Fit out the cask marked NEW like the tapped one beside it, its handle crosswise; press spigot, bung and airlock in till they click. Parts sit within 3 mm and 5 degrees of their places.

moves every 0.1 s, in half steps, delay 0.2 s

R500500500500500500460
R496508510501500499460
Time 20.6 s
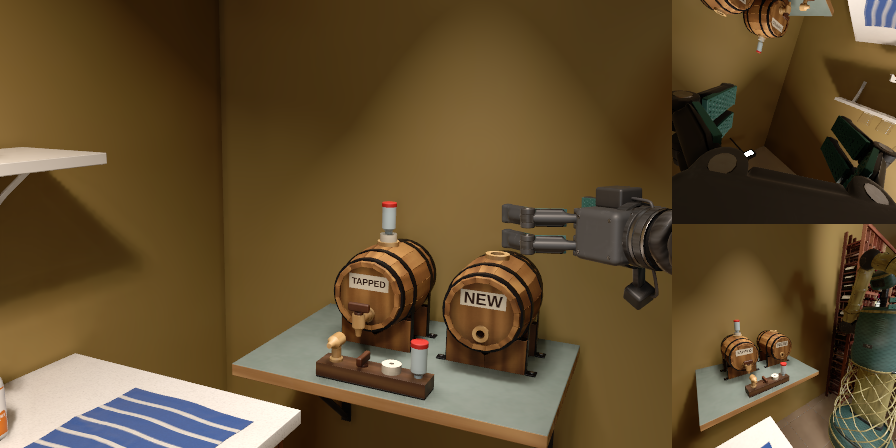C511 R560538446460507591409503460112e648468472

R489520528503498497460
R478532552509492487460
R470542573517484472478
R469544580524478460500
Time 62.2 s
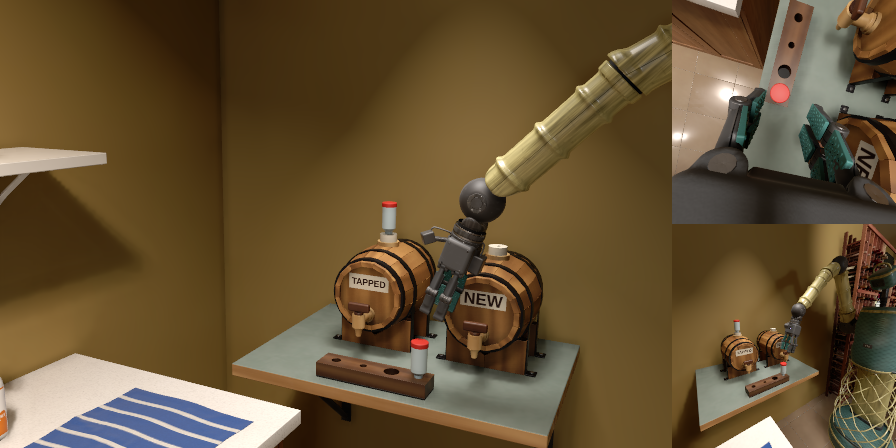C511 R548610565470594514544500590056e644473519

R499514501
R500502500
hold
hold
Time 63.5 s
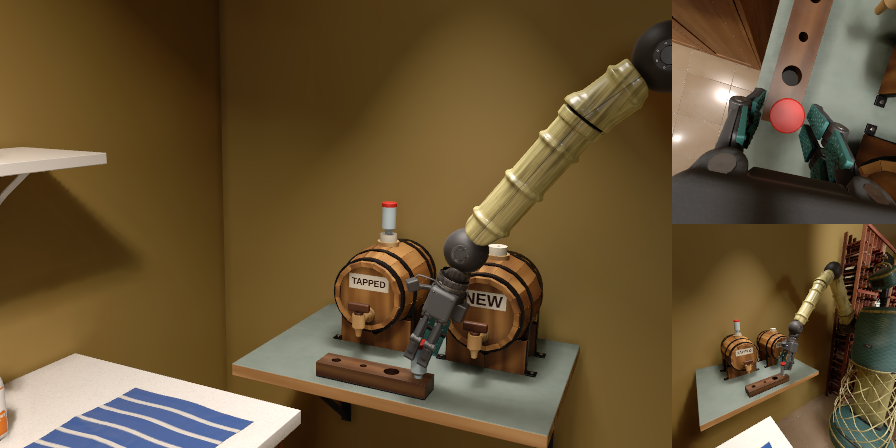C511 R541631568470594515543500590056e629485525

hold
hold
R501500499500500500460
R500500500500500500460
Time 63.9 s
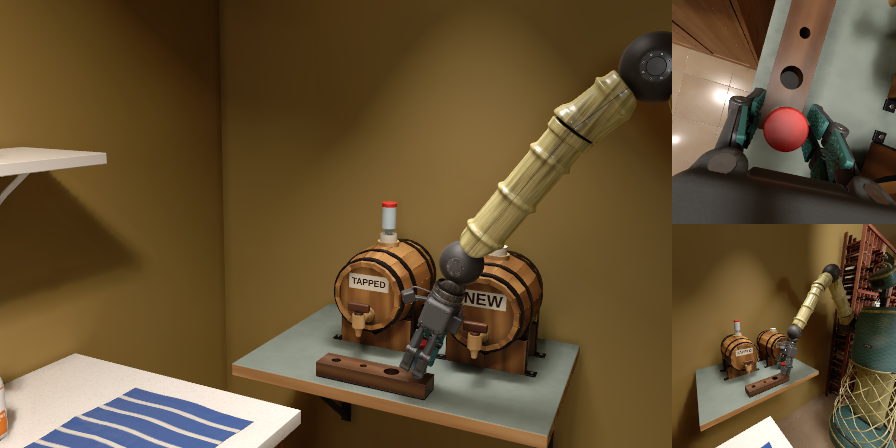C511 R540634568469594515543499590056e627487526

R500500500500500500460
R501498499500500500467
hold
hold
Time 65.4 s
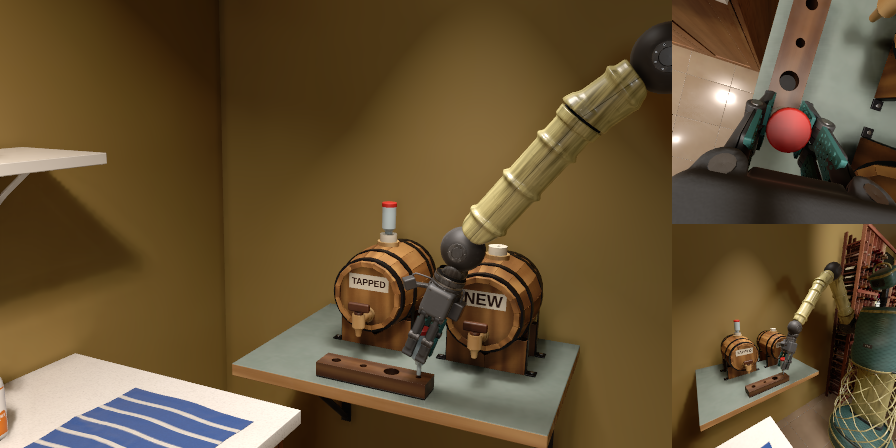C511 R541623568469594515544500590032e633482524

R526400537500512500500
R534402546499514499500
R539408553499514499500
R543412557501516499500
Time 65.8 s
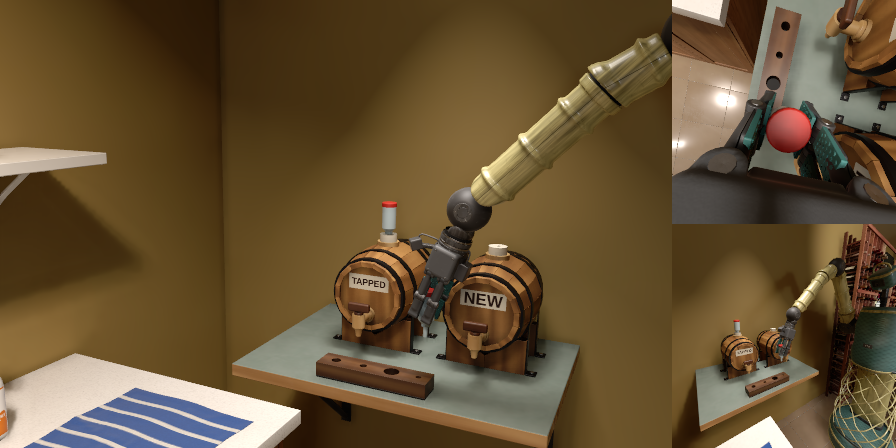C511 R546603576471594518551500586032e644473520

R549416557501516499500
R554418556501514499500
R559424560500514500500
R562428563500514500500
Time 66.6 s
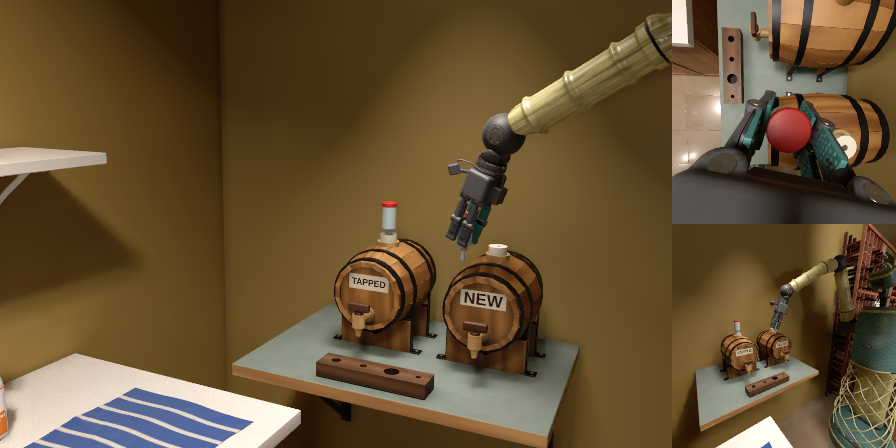C511 R570569602475594523568500574032e667462519

R577468558500510500500
R571486550500506500500
R550510534501504499500
R525526517
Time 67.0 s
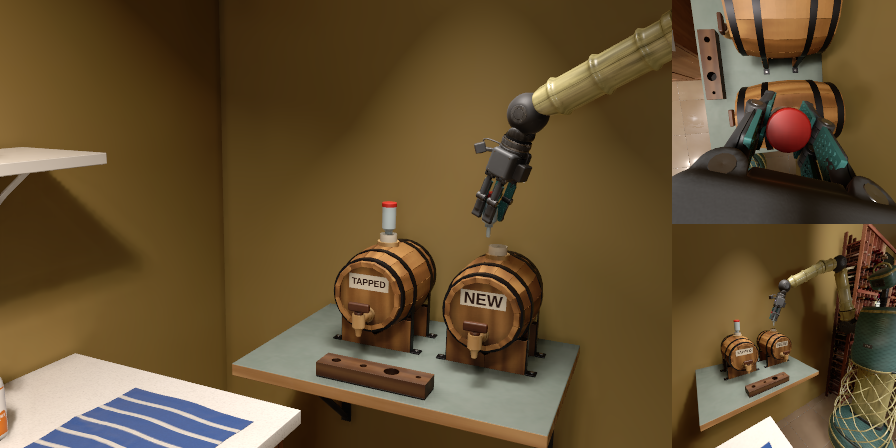C511 R587562614476594525573501568032e678460521

R506522505
R501510499
R501502499
hold
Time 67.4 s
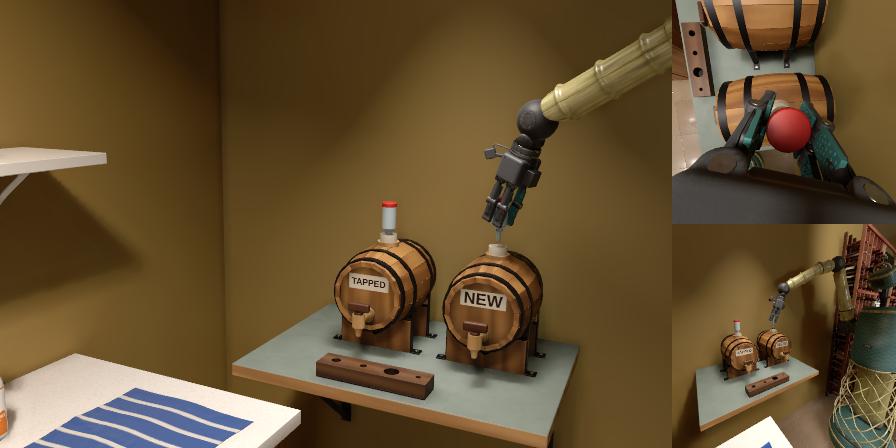C511 R590566616477594526574499568032e678460523

R499500499
hold
hold
hold
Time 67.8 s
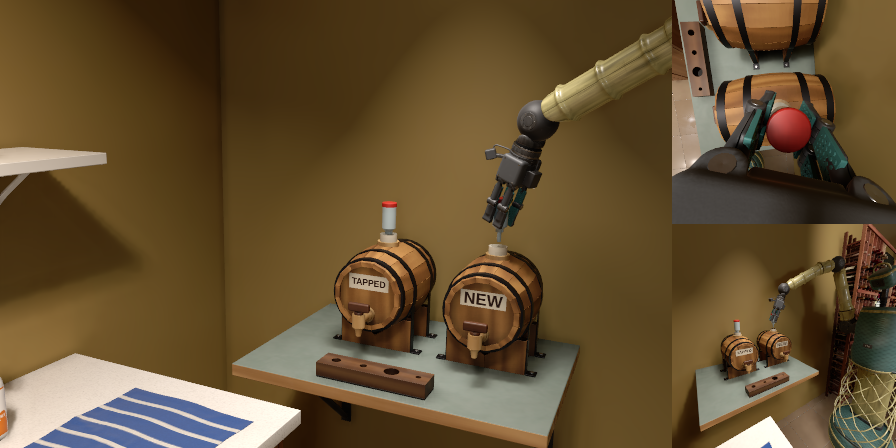C511 R590566616477594526574499568032e678461523

R499502499
R499508499
R497510497
R499510499
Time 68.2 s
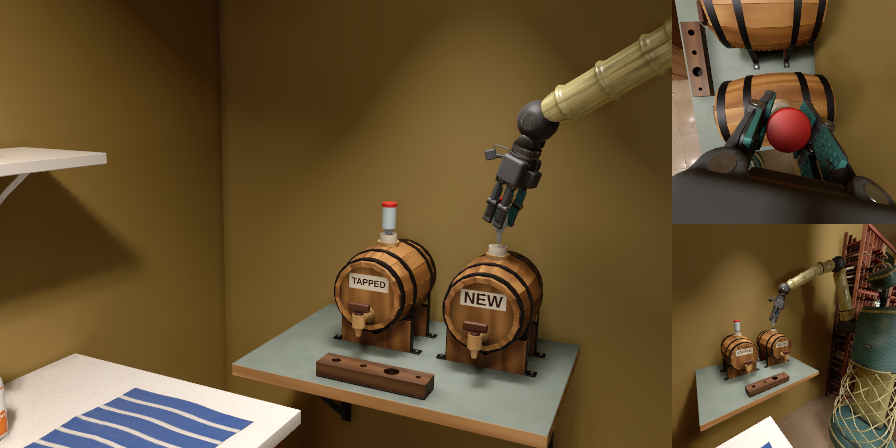C511 R590567616477594526574499568032e677461523

R499510499
R501510499
R501510499
R499512499
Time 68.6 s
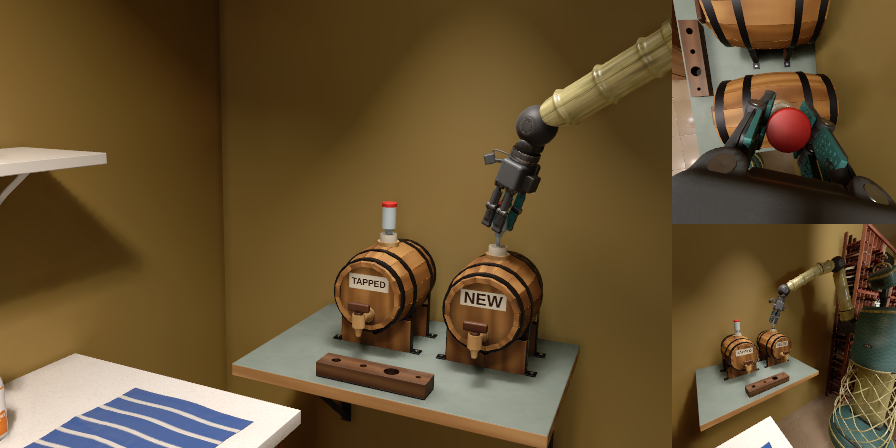C511 R590570616477594526574499568032e676461524

R499512499
R499510499
R499510499499500501500
R499510499
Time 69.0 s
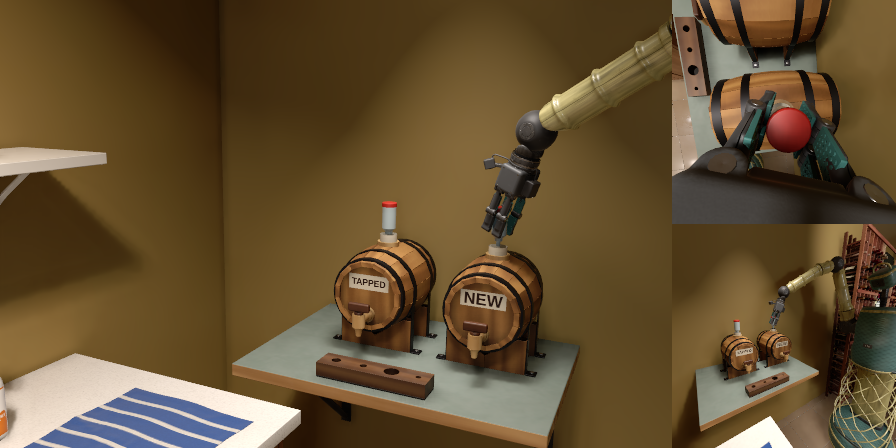C511 R590572616478594526574499568032e676462524

R499512499
R499512499
R499512499
R499512499
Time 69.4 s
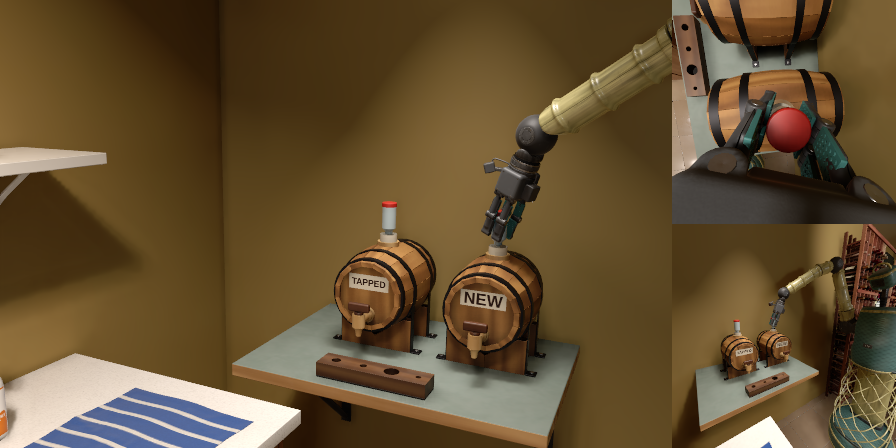C511 R590574616477594525574500568032e675462526

R499516499
R497522500
R497526500
R496530502
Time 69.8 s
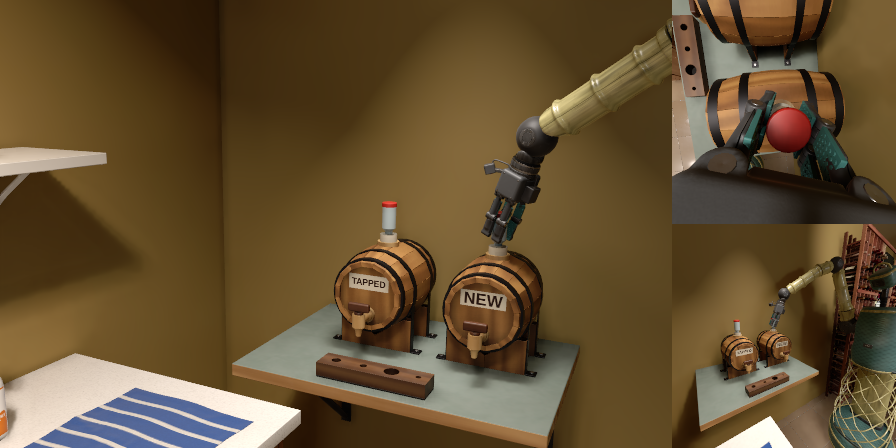C511 R590575616477594526574499567032e675462526

R496534502
R496540502
R495544503
R496504504500500500500
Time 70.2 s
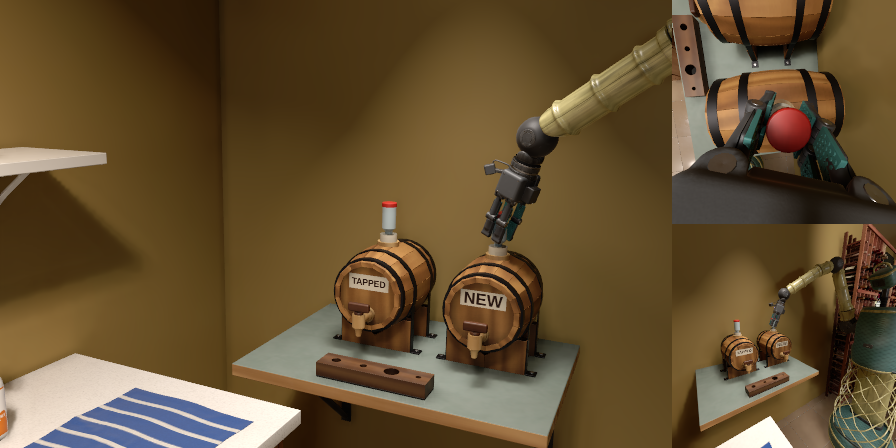C511 R590575616477594526574499568032e675462526

R496504502499500499500
hold
hold
hold
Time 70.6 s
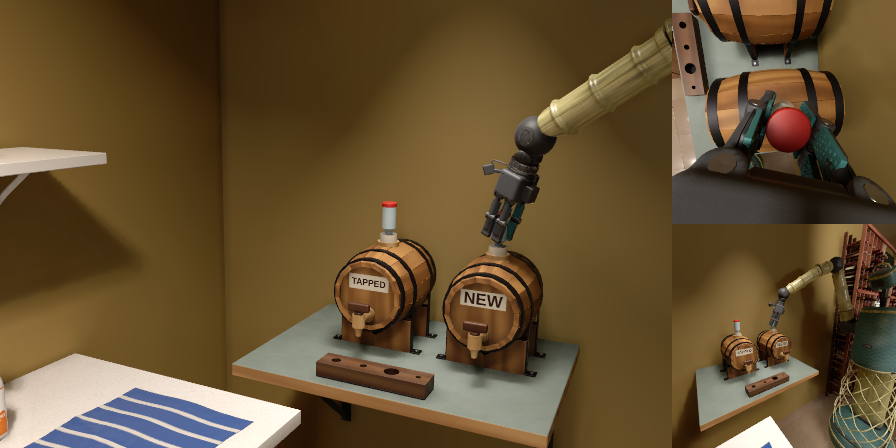C511 R590575616478594526574499568032e674462525

hold
R499500499500500500500
hold
hold
hold
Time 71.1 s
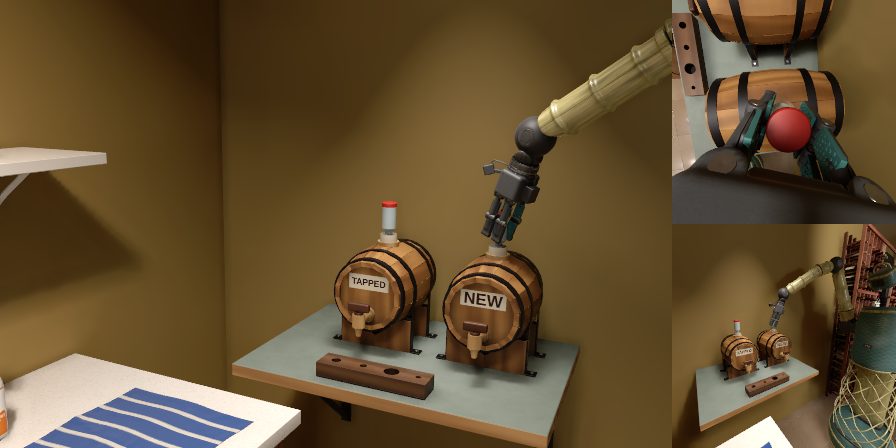C511 R590575616478594526574499568032e674462525

R500500500500500500522
hold
hold
hold
hold
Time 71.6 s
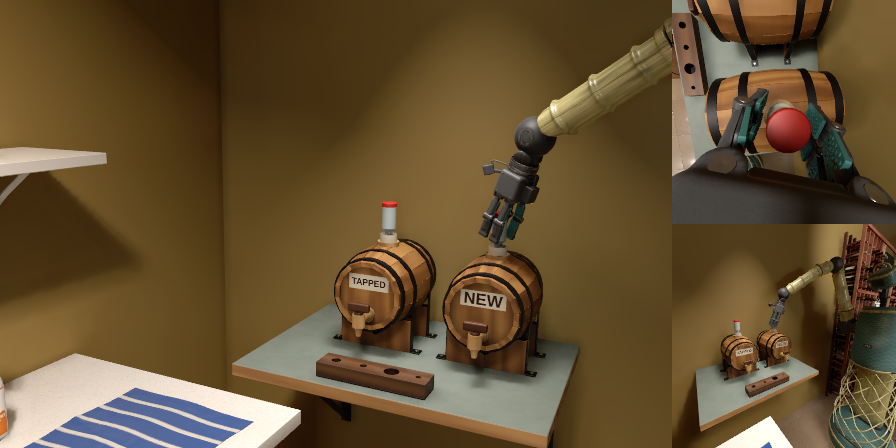C511 R590575616478594526574499568054e674462525

R499500499
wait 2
R504484493499500501500
R509464487
R517438481
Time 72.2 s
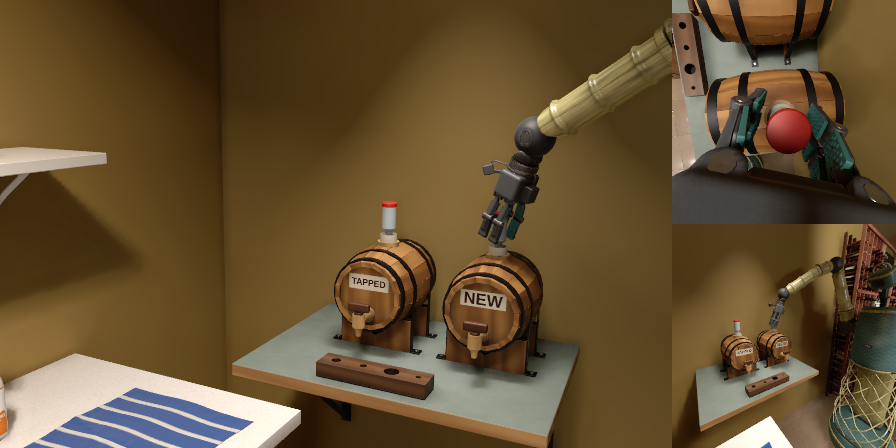C511 R590574616478594525574499568054e675462525

R520418478
R512406484
R505408494
R500424503
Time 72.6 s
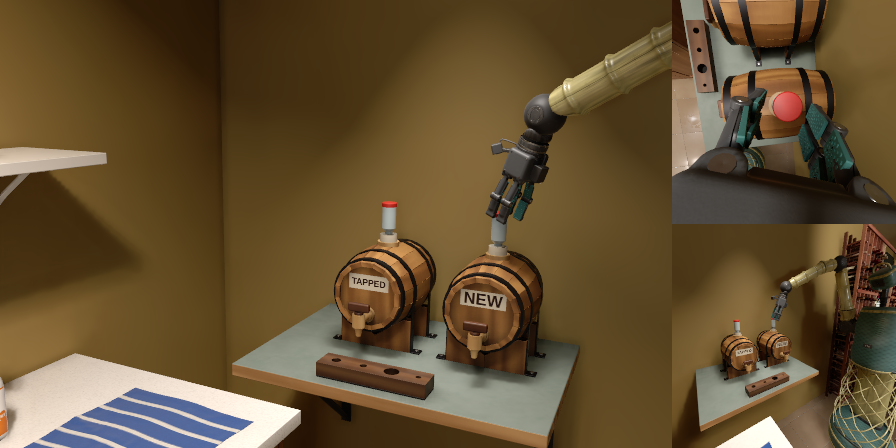C511 R593558612477594525574500568054e683458518

R498446506
R497470503
R497488500
R499498499
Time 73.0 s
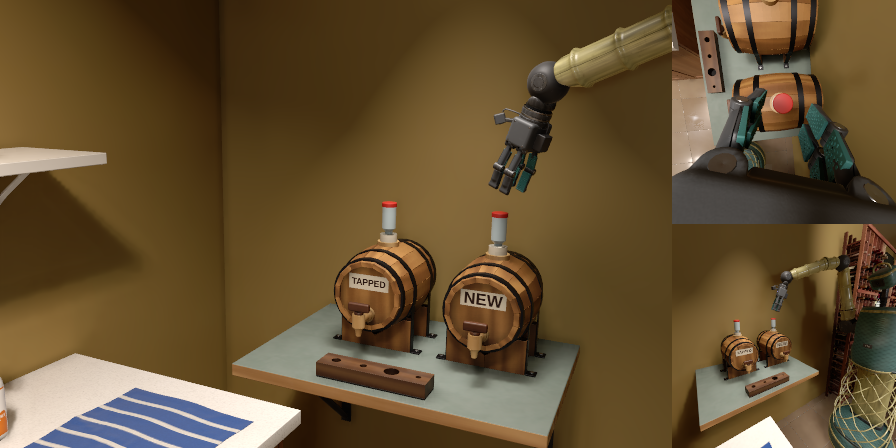C511 R593545613477594525574500568054e685457515

hold
hold
hold
hold
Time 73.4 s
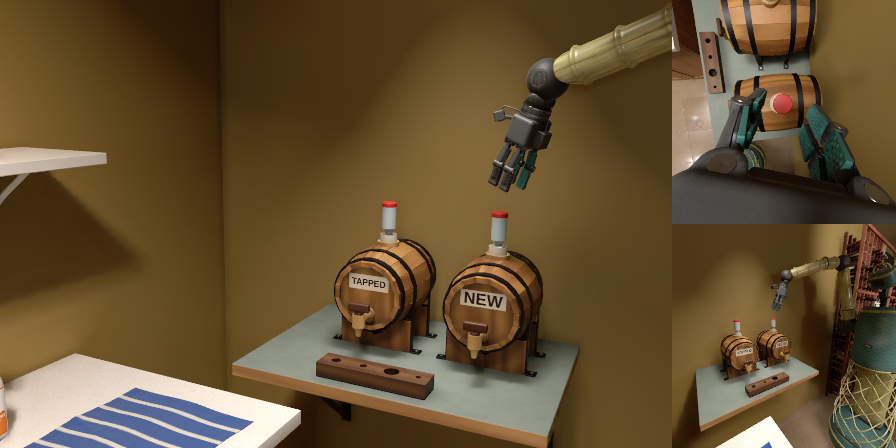C511 R593545613477594525574500568054e685457515

hold
hold
hold
hold
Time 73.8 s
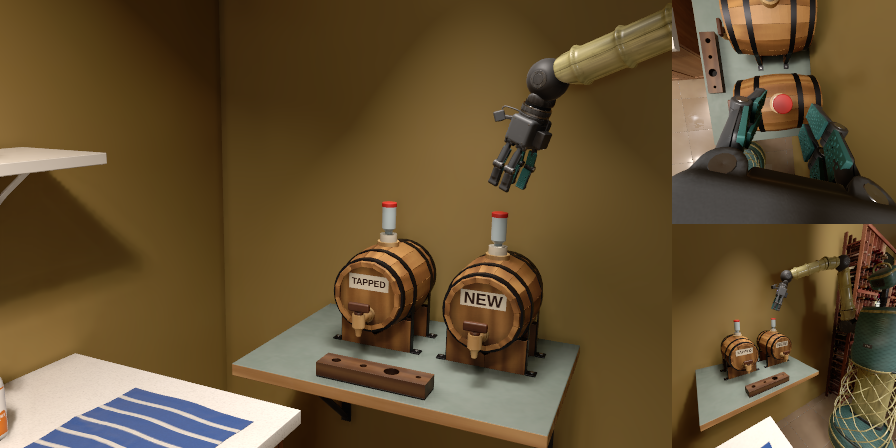C511 R593545613477594525574500568054e685457515

done
